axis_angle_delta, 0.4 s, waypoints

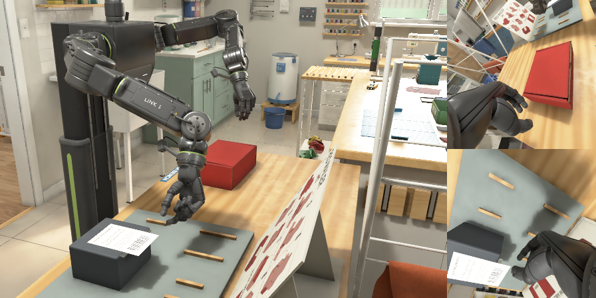R 535 -582 109, -17 -92 -36, 33 29 -90, 5, tips 13 27 104, 14 52 104, 5 37 61, -8 34 55, -18 33 49. L 485 69 154, -8 7 -99, -72 69 11, 20, tips 13 -23 105, 20 -55 105, 5 -56 106, -8 -34 55, -18 -33 50. Base. Camera 892 -1255 535, -31 89 -34, 94 34 2

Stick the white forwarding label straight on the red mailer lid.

right position: -0.7 -3.6 -1.7; rotation: 0.10 0.06 0.99 0.5; gripper: 1.2; thumb: 0.0 -0.4 0.1; index: 0.0 0.5 0.1; middle: 0.0 0.0 0.1; ring: 0.0 0.0 0.1; little: 0.0 0.0 0.1
left position: 0.0 0.0 0.0; rotation: -0.57 0.82 0.04 0.1; gripper: 2.0; thumb: 0.0 0.0 0.0; index: 0.0 0.0 0.0; middle: 0.0 0.0 0.0; ring: 0.0 0.0 0.0; little: 0.1 0.0 0.0
base: 0.0 0.0 0.0
